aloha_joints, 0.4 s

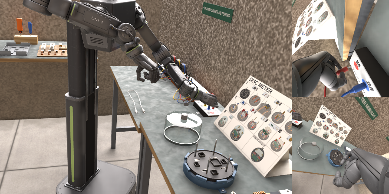R joints 21 112 -32 136 74 -37 40, 396 -343 352, 0 0 -100, 98 17 0, 12, tips 14 22 91, 14 57 92, 5 37 62, -8 34 55, -18 33 50. L joints 34 22 -65 68 -33 -57 31, 620 212 79, 45 74 -50, -87 49 -5, 2, tips 15 -28 91, 15 -46 92, 6 -38 52, -9 -37 47, -18 -35 43. Torso joints 866. Base. Camera 717 -1281 731, -30 87 -40, 93 36 8
[0.602, 0.390, -1.138, 1.191, -0.574, -0.994, 0.544, 0.02, 0.015, -0.028, 0.091, 0.015, -0.046, 0.092, 0.006, -0.038, 0.052, -0.009, -0.037, 0.047, -0.018, -0.035, 0.043, 0.370, 1.955, -0.560, 2.366, 1.290, -0.642, 0.690, 0.15, 0.014, 0.022, 0.091, 0.014, 0.057, 0.092, 0.005, 0.037, 0.062, -0.008, 0.034, 0.055, -0.018, 0.033, 0.050, 0.866, 0.000, 0.000, 0.000]

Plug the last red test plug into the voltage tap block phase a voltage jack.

[0.603, 0.389, -1.142, 1.191, -0.575, -1.003, 0.531, 0.00, 0.016, -0.036, 0.087, 0.018, -0.039, 0.088, 0.006, -0.038, 0.052, -0.009, -0.036, 0.048, -0.018, -0.035, 0.043, 0.370, 1.955, -0.559, 2.366, 1.291, -0.642, 0.689, 0.15, 0.014, 0.021, 0.091, 0.015, 0.057, 0.092, 0.005, 0.037, 0.062, -0.008, 0.033, 0.055, -0.018, 0.033, 0.050, 0.866, 0.000, 0.000, 0.000]
